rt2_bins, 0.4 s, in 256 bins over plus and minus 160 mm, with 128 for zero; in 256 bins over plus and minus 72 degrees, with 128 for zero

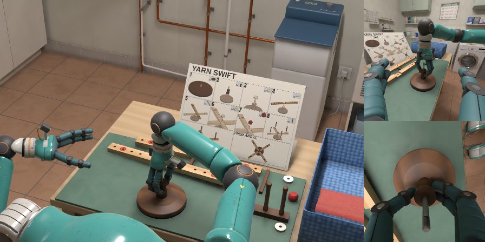R 522 67 77, -1 1 -100, -97 24 1, 30, tips 0 -24 145, 12 23 147, -12 23 147. L 429 267 231, 43 -90 -7, -90 -43 0, 126, tips 0 75 145, 12 -74 147, -12 -74 147. Base. Camera -694 -413 1225, 78 27 -57, 34 -94 2

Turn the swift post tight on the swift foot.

0 128 129 128 128 127 212 195 128 128 128 128 128 128 128 128 128 128 128 128 128 128 128 0 128 128 128 128 128 128 128 128 128 128 128 128
